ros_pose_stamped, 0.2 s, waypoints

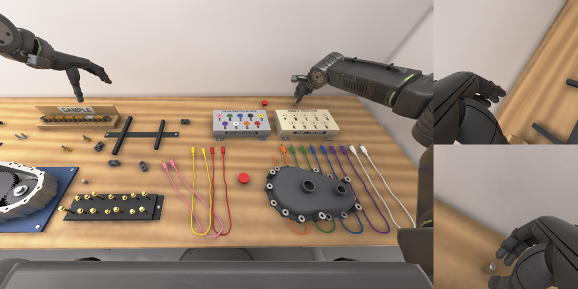R 689 -339 930, 0 0 -100, 97 -26 0, 20, tips 12 23 105, 20 56 105, 5 56 105, -8 34 55, -18 32 50. L 542 360 1072, 0 0 -100, -92 39 0, 81, tips 13 10 103, 18 -89 104, 3 -90 105, -11 -90 102, -24 -88 86. Base. Head 0 53. Camera 128 1 1351, 60 0 -80, 0 -100 0
right_pose: {position: {x: 0.6889, y: -0.3387, z: 0.9303}, orientation: {x: 0.794, y: 0.608, z: 0.000, w: 0.000}}
right_gripper: {position: 0.0203}
right_thumb: {thumb_x: 0.0123, thumb_y: 0.0230, thumb_z: 0.1048}
right_index: {index_x: 0.0198, index_y: 0.0557, index_z: 0.1050}
right_middle: {middle_x: 0.0052, middle_y: 0.0561, middle_z: 0.1054}
right_ring: {ring_x: -0.0082, ring_y: 0.0336, ring_z: 0.0553}
right_little: {little_x: -0.0177, little_y: 0.0325, little_z: 0.0498}
left_pose: {position: {x: 0.5421, y: 0.3600, z: 1.0721}, orientation: {x: 0.552, y: -0.834, z: 0.001, w: 0.002}}
left_gripper: {position: 0.0806}
left_thumb: {thumb_x: 0.0126, thumb_y: 0.0103, thumb_z: 0.1033}
left_index: {index_x: 0.0177, index_y: -0.0891, index_z: 0.1042}
left_middle: {middle_x: 0.0034, middle_y: -0.0895, middle_z: 0.1052}
left_ring: {ring_x: -0.0105, ring_y: -0.0901, ring_z: 0.1021}
left_little: {little_x: -0.0237, little_y: -0.0879, little_z: 0.0857}
base: {forward: 0.0000, left: 0.0000, turn_left: 0.000}
head: {pan: 0.002, tilt: 0.921}

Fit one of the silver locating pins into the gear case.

right_pose: {position: {x: 0.6939, y: -0.3437, z: 0.9153}, orientation: {x: 0.794, y: 0.608, z: -0.001, w: -0.003}}
right_gripper: {position: 0.0202}
right_thumb: {thumb_x: 0.0122, thumb_y: 0.0231, thumb_z: 0.1048}
right_index: {index_x: 0.0198, index_y: 0.0558, index_z: 0.1050}
right_middle: {middle_x: 0.0052, middle_y: 0.0563, middle_z: 0.1055}
right_ring: {ring_x: -0.0083, ring_y: 0.0336, ring_z: 0.0549}
right_little: {little_x: -0.0174, little_y: 0.0325, little_z: 0.0498}
left_pose: {position: {x: 0.5431, y: 0.3606, z: 1.0718}, orientation: {x: 0.556, y: -0.831, z: 0.001, w: 0.002}}
base: {forward: 0.0000, left: -0.0004, turn_left: 0.000}
